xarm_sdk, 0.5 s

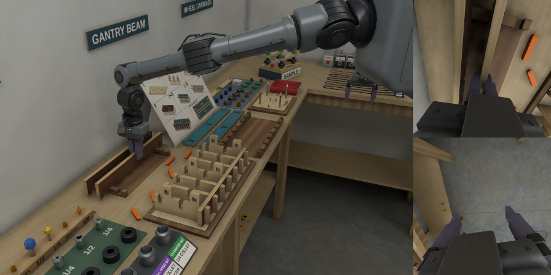R 534 -196 930, 0 0 -100, -43 -90 0, 94. L 287 775 902, 0 0 -100, -56 -83 0, 12. Base. Camera -873 726 1551, 88 -15 -46, -17 -98 -1
right.set_servo_cartesian([533.6, -196.5, 930.0, 180.0, 0.0, -25.8])
right.set_gripper_position(850)
left.set_servo_cartesian([286.8, 774.8, 901.7, 180.0, 0.3, -33.9])
left.set_gripper_position(105)
base.move(0.0, 0.0, 0.0)

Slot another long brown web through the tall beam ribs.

left.set_servo_cartesian([285.6, 772.3, 926.5, 180.0, 0.3, -33.9])
left.set_gripper_position(0)
